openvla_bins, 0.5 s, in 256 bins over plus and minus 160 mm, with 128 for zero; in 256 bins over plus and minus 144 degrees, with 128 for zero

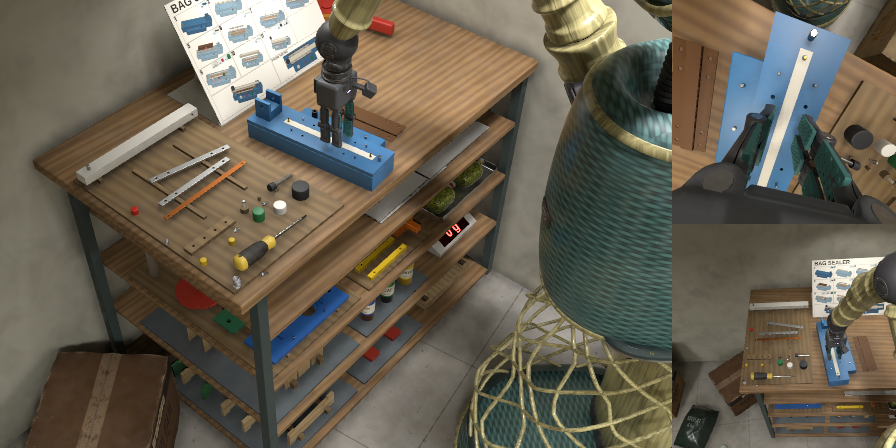R 2 -202 1900, 0 72 70, -55 58 -60, 32. Base. Camera 1276, 0 -71 -70

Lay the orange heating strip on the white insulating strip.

65 140 110 128 112 113 74 128 128 128
